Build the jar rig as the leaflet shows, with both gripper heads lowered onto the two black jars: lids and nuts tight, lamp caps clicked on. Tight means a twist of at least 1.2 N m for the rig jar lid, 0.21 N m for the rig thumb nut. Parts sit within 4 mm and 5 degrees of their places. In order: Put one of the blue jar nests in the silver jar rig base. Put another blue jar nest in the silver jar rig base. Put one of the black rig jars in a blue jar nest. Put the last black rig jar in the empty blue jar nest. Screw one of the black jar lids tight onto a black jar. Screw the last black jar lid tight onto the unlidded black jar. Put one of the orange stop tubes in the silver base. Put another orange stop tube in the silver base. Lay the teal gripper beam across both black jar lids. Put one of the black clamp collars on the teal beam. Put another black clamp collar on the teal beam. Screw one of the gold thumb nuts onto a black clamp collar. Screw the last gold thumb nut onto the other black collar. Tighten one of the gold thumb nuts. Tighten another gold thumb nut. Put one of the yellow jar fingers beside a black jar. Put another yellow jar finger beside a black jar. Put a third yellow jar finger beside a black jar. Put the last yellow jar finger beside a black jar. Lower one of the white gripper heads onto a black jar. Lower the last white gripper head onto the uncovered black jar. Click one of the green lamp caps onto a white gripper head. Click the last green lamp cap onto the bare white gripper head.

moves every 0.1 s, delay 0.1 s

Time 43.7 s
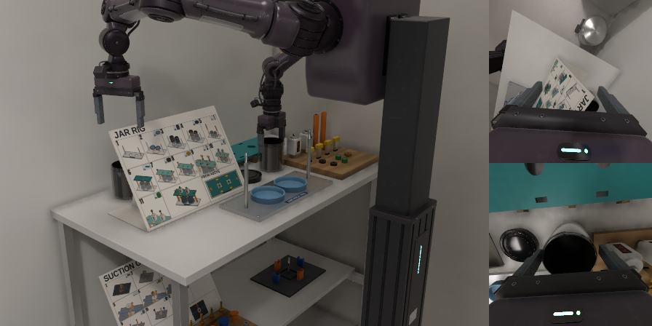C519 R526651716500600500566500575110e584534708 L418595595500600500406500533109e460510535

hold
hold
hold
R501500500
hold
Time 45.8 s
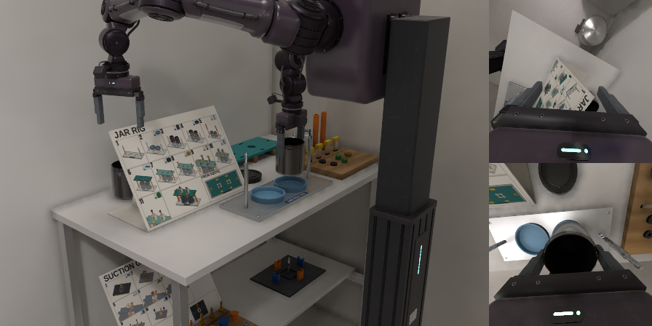C519 R539636663499600501566500575095e584530708 L418595594500600500406500533109e460510535

hold
hold
hold
hold
hold
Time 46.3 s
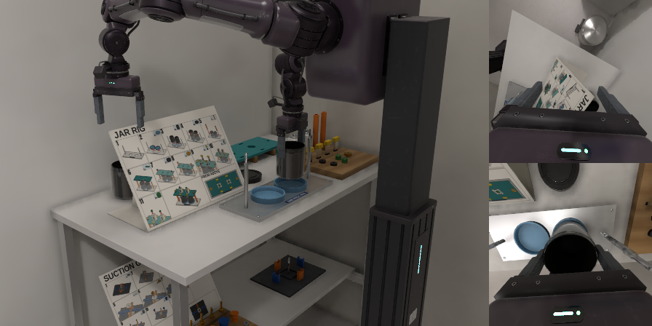C519 R539638662500600500566500575095e583531708 L418595595500600500406500533109e460510535

hold
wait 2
R502505499
R502511499
R502512499
R501509500
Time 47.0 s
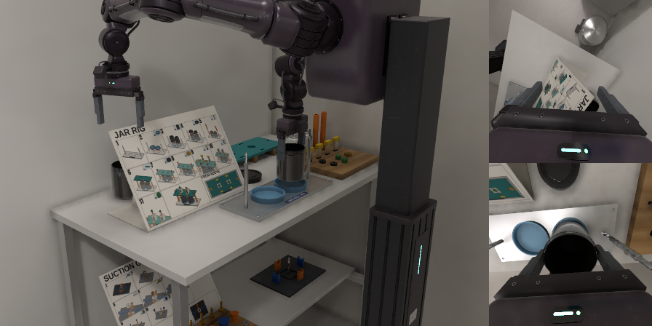C519 R539641662500600500566500575095e583532707 L418595595500600500406500533109e460510535

R501508500
R501508500
R501507500
R502506500
R502503499
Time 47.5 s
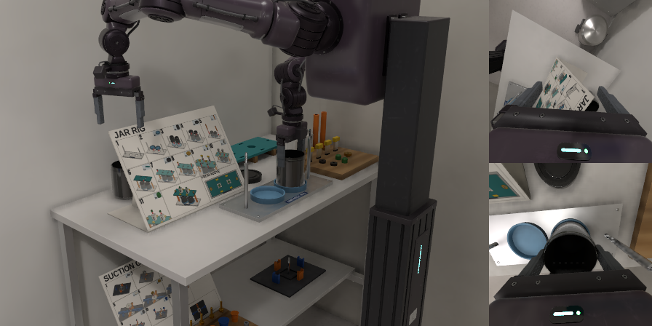C519 R539646662500600500566500575095e582535707 L418595595500600500406500533109e460510535

hold
R501500500
hold
R501500500500500500514
hold
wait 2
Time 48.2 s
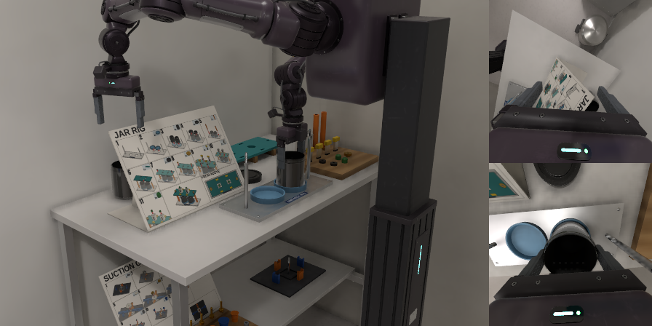C519 R539647662500600500566500575097e582536707 L418595595500600500406500533109e460510535

R501499500
R501492500
R502483500
R502469500
R502458501e507475504
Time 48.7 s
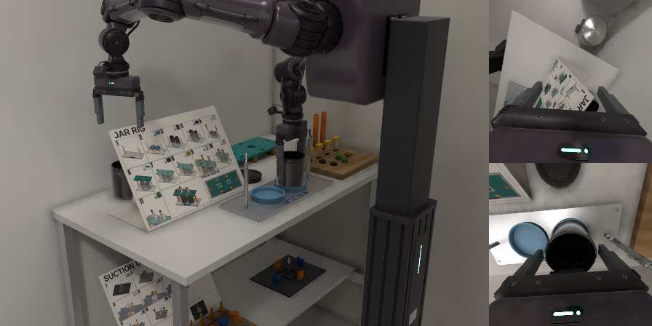C519 R539643662500600500566500575109e582534707 L418595595500600500406500533109e460510535

R504453504500498500500e511470503
R507453509499495499497
R513461522499490499500
R520471534500485499500
R525479540500482500500
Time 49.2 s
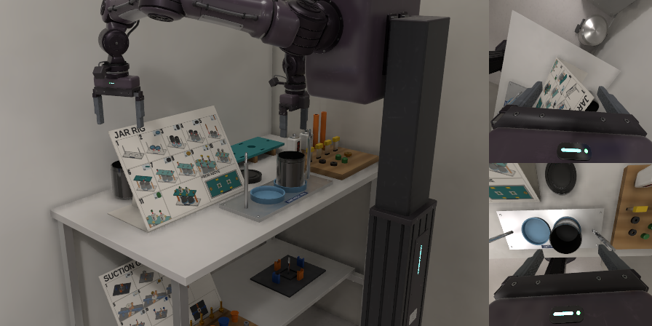C519 R542619667500600500559500581108e594520710 L417595594500600500406500533109e460510535

R526485542500481500500
R526488542500481499500
R523489539500482499500
R517492529500486500500
R511495518501491500500
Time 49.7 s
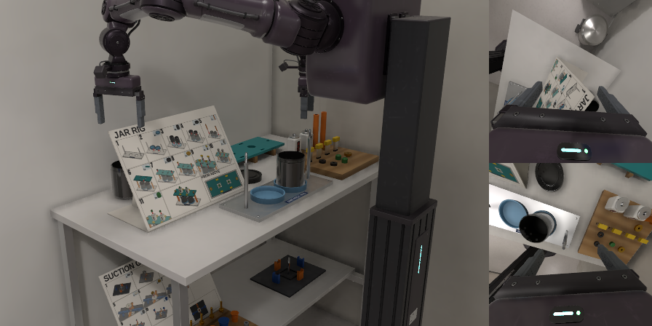C519 R554611687501600499531500595106e622518708 L418594595500600500406500533109e460510535

R506498508
hold
R501499499500500500500
R501499499
hold
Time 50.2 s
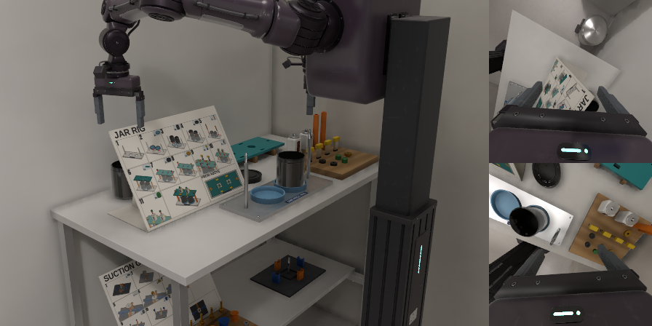C519 R558610694500600500520500598106e627519707 L418595595500600500406500533109e460510535

B500500499
B503503491
B507508476
B512513460
B516517447
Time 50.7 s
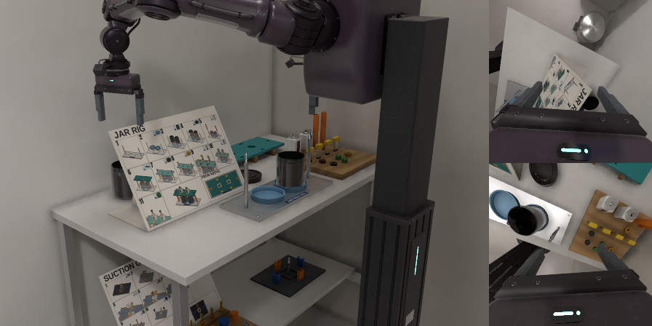C519 R561609694500600500525500597106e629519705 L416594602500600500407500538109e456510539

B520520439
B521521434
B521521434
B518519440
B515516449
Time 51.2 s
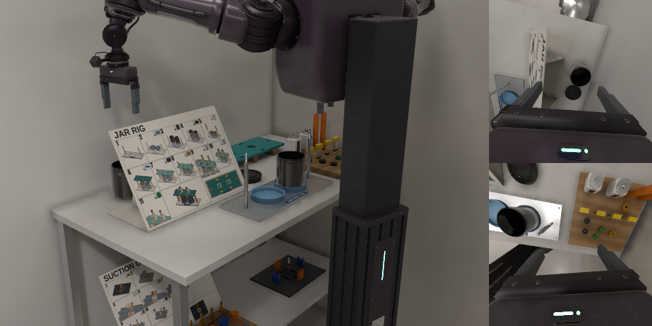C519 R572610696500600500547500588106e641519691 L409595641500600500419500559109e435510569

B511512462
B507507477
hold
hold
hold
